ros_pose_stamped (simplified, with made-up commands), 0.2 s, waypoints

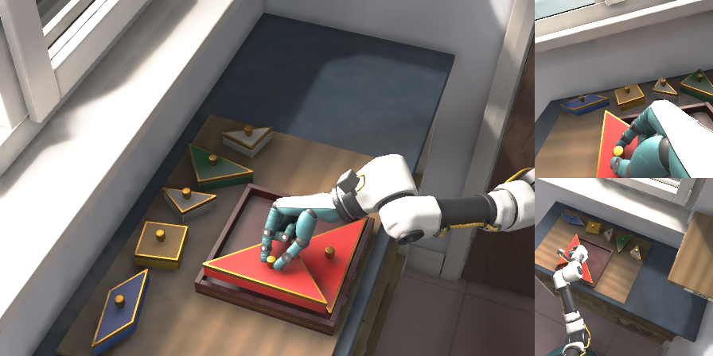R 640 -341 97, 67 35 -66, 46 -89 -1, 5, tips 14 31 125, 16 55 126, 7 45 63, -10 43 56, -22 42 51. Base. Camera 949 361 1084, -27 -63 -72, -92 39 0
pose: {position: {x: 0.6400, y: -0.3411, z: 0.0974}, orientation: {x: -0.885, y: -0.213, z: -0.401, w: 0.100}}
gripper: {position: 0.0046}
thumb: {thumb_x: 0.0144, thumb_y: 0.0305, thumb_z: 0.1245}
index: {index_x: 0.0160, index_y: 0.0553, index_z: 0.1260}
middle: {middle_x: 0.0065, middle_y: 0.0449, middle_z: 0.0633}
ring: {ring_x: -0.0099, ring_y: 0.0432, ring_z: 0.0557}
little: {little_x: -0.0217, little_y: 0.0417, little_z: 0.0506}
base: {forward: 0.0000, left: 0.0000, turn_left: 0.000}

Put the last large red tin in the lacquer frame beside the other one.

pose: {position: {x: 0.6405, y: -0.3407, z: 0.0933}, orientation: {x: -0.885, y: -0.213, z: -0.401, w: 0.100}}
gripper: {position: 0.0000}
thumb: {thumb_x: 0.0169, thumb_y: 0.0478, thumb_z: 0.1194}
index: {index_x: 0.0190, index_y: 0.0381, index_z: 0.1192}
middle: {middle_x: 0.0065, middle_y: 0.0443, middle_z: 0.0637}
ring: {ring_x: -0.0100, ring_y: 0.0427, ring_z: 0.0559}
little: {little_x: -0.0212, little_y: 0.0413, little_z: 0.0509}
